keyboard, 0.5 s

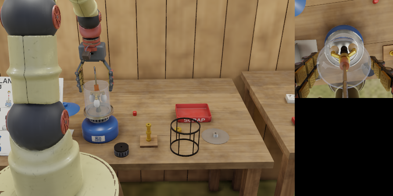R -207 608 1206, 0 100 0, 100 0 -8, 99. Base. Camera 825, -1 48 88, 100 1 0

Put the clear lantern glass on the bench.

> d1 r11 w1 x8
